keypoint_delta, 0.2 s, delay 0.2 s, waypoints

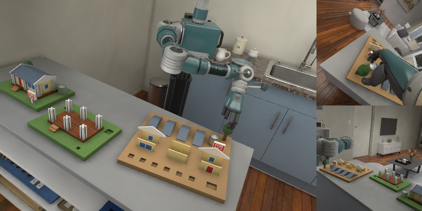R 417 553 825, 0 100 -1, -33 -1 -94, 59, tips 15 10 124, 23 84 125, 6 84 125, -10 40 66, -21 39 60. Base. Camera 1538, 8 53 85, 99 -15 0

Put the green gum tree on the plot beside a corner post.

R500534500499501495501501504t500503500i500497500m500497500r500500500l500500500 B500500500
